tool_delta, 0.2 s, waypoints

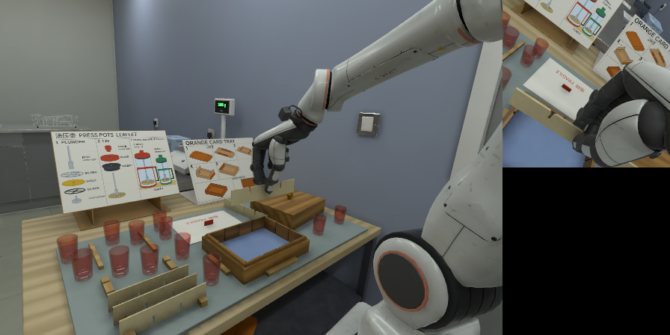R 55 206 678, -3 100 3, -65 -4 76, 0, tips 21 58 176, 33 77 178, 9 76 178, -14 61 79, -31 59 72. Base. Camera 1278, 1 23 97, 100 -6 0

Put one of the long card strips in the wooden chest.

R500499520t501518494i498491497m499491496r500500500l501500500 B500500500
